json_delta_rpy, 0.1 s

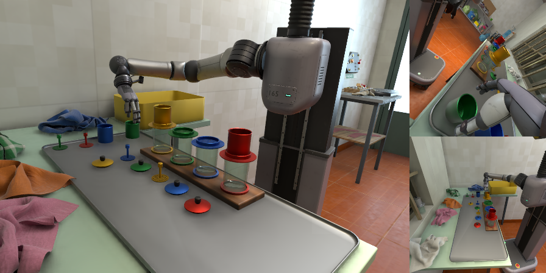R 272 -487 79, 0 0 -100, 36 93 0, 77, tips 13 -6 104, 20 85 106, 5 84 105, -8 34 55. Base. Camera 910 288 327, -78 -55 -30, -59 81 6

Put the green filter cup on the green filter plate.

{"arm": {"position": {"x": 0.4, "y": -0.3, "z": -10.0}, "grip": 0.84, "thumb": {"thumb_x": 0.0, "thumb_y": 6.0, "thumb_z": 0.0}, "index": {"index_x": 0.0, "index_y": -5.5, "index_z": 0.0}, "middle": {"middle_x": 0.0, "middle_y": -6.1, "middle_z": 0.0}}}
